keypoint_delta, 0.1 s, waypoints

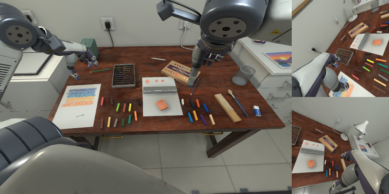R 150 245 296, 0 100 0, 47 0 88, 96, tips 15 -12 123, 21 106 124, 4 106 125, -13 107 122, -28 104 102. L -234 316 385, 0 100 0, -48 0 -88, 67, tips 15 -6 124, 22 -97 126, 3 -79 125, -12 -91 122, -33 -80 111. Base. Camera 1325, 0 78 63, 100 0 0

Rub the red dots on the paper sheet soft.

R500500500 L500500500504500508496500492t500499500i499506500m501513496r500503499l502512501 B500500500
